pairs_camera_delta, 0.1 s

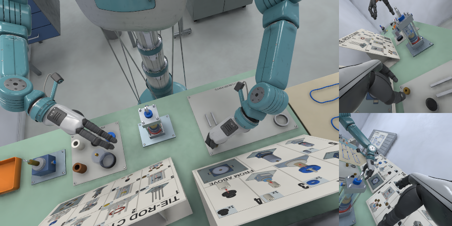R -187 59 512, 54 46 70, 67 27 -69, 96, tips 15 -12 123, 21 106 124, 4 106 125. L 160 90 613, 10 42 90, 85 -50 14, 19, tips 15 -23 125, 15 -71 125, 6 -44 74. Base. Camera 669, -10 -43 -90

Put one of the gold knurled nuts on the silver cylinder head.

R: position x=+0 y=+0 z=+0 thumb thumb_x=+0 thumb_y=+0 thumb_z=+0 index index_x=+0 index_y=+0 index_z=+0 middle middle_x=+0 middle_y=+0 middle_z=+0 | L: position x=+1 y=+1 z=+5 rotation rx=-0.1 ry=+0.2 rz=-0.1 grip=+1 thumb thumb_x=+0 thumb_y=+0 thumb_z=+0 index index_x=+0 index_y=+0 index_z=+0 middle middle_x=+0 middle_y=+0 middle_z=+0 | base forward=+0 left=+0 turn_left=+0.0
